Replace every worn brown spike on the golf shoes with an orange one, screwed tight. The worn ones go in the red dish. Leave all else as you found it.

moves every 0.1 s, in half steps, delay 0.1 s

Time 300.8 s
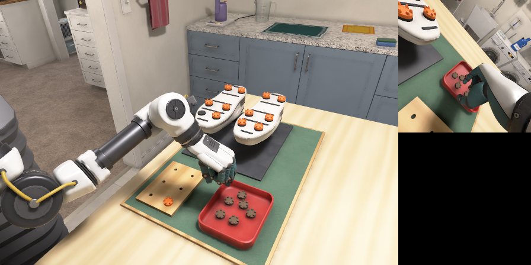C534 R501627382501600500597499478018t515524624i515570626m506543573r490540563l479539559e412600339

R388504494500468503500m500500501r500500502
R401508493498468501500r500500502
R415512494500470500500
R442524497501474502500
R467532499501478502500
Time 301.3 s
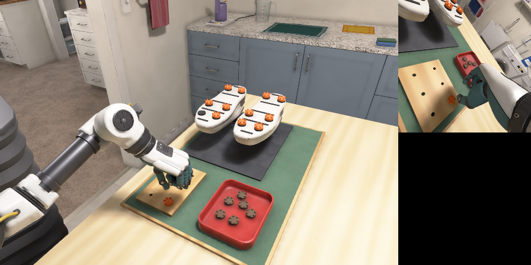C534 R477628380501600500600499505018t515524624i515570626m506543574r490540566l479539560e396599321

R487530501501486502500
R496520501
R498510501
hold
hold
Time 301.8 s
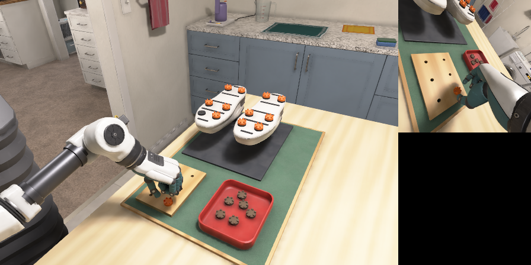C534 R474633379500600500599500513018t515524624i515570626m506543574r490540566l479539560e394598319

hold
R500502503
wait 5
R500502503
hold
hold
hold
R500508503
R500516503
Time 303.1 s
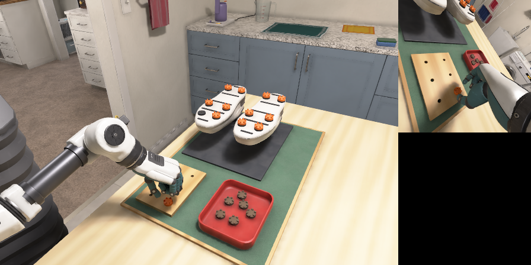C534 R474633380500600500599500513018t515524624i515570626m506543574r490540566l479539560e394599320

R500526503497500500500
R498532501
R498526501
R498516501
R500508503
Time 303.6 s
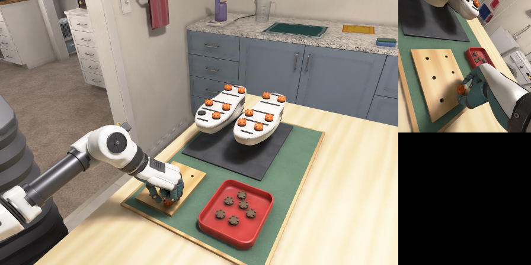C534 R474639380500600499599500513018t515524624i515570626m506543574r490540566l479539560e391601322

hold
R498504501
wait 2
Rt500504500i500495500
hold
Rt500504500i500494500
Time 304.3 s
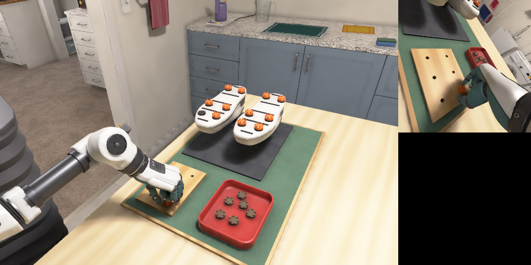C534 R474639380500600499599500513014t515526624i515568626m506543574r490540566l479539560e391601323

Rt500504500i500493499
Ri501493499
Rt500501500i501495500
Rt500503499i501495499
Rt501508498i501491497m500500497r500500498l500500498
